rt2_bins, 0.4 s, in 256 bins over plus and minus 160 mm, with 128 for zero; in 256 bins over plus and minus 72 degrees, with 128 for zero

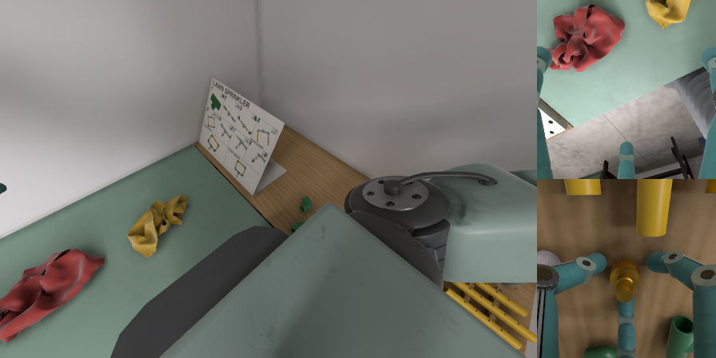R -130 -516 15, -5 0 -100, 50 87 -3, 46, tips 0 -31 146, 27 15 146, -28 16 146. L 485 254 367, 0 0 -100, 0 -100 0, 142, tips 0 82 147, 71 -41 147, -71 -41 147. Base. Head -41 53. Camera 78 -50 600, 45 -40 -80, -66 -75 0

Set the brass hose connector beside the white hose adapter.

0 129 128 160 128 128 128 167 128 128 128 128 128 128 131 127 128 128 128 128 128 128 128 0 128 128 128 128 128 128 128 128 128 128 128 128 128 128
